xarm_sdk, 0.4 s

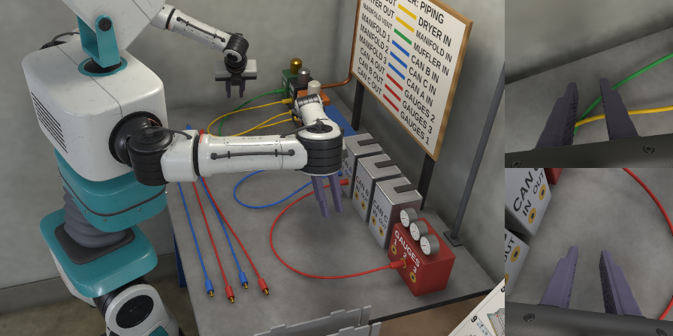R 458 -334 922, -9 -51 -86, -99 17 0, 29. L 605 285 922, 27 44 -86, 85 -53 0, 29. Base. Camera -298 -1009 1815, 48 63 -61, 80 -60 0
right.set_servo_cartesian([458.3, -333.9, 922.0, 180.0, -31.2, -99.7])
right.set_gripper_position(195)
left.set_servo_cartesian([605.2, 285.4, 922.0, -179.9, -31.0, 57.8])
left.set_gripper_position(195)
base.move(0.0, 0.0, 0.0)

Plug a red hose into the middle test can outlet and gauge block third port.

right.set_servo_cartesian([458.2, -333.8, 922.0, 180.0, -31.2, -99.7])
left.set_servo_cartesian([605.2, 285.5, 922.1, -179.9, -31.0, 57.8])
base.move(-32.9, 0.2, -1.1)
